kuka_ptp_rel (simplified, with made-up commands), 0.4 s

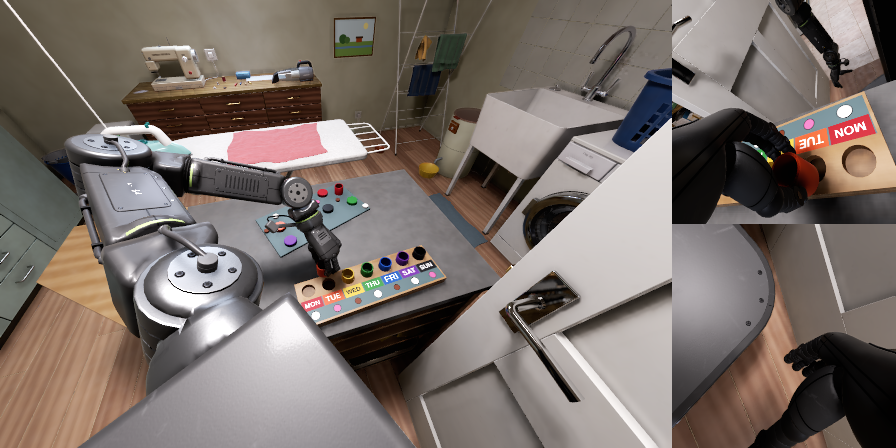R joints 1 15 -109 22 -35 -18 141, 41 -261 355, -49 -8 -87, 87 -2 -49, 81, tips 13 -10 103, 18 89 104, 3 90 105, -11 90 102, -24 88 86. L joints 66 100 -90 127 117 -53 -77, 289 316 871, 0 1 -100, -7 100 1, 27, tips 12 -18 104, 21 -58 106, 5 -58 105, -9 -35 47, -18 -35 43. Torso joints 692. Base. Head 48 47. Camera 104 61 1362, 46 51 -73, 74 -67 0

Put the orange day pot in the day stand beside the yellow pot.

L: PTP_REL {A1 -0.41, A2 -1.54, A3 0.52, A4 1.15, A5 -1.48, A6 0.32, A7 2.33}
L: GRIP(12.6)
L: SET_thumb({thumb_x 0.0, thumb_y 6.0, thumb_z 2.0})
L: SET_index({index_x -0.5, index_y -2.5, index_z 0.8})
L: SET_middle({middle_x 0.3, middle_y -2.2, middle_z 0.2})
